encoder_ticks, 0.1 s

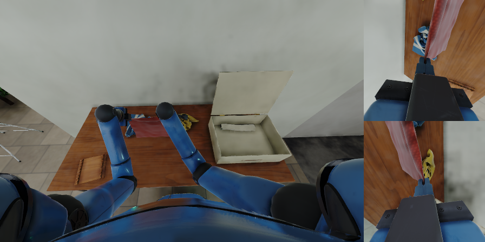R joints -37 25 107 -19 -105 -63, 557 52 305, 53 0 -85, 85 0 53, 5. L joints 12 15 124 7 -107 -98, 556 294 304, 53 0 -85, -85 0 -53, 4. Torso joints 756. Base. Camera 104 -4 873, 60 -2 -80, -4 -100 0
1630,2336,3267,1830,851,1334,5,2188,2216,3459,2124,828,930,4,756,0,0,2048

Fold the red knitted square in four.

1637,2331,3275,1833,852,1328,4,2178,2213,3461,2118,832,937,0,756,0,0,2048
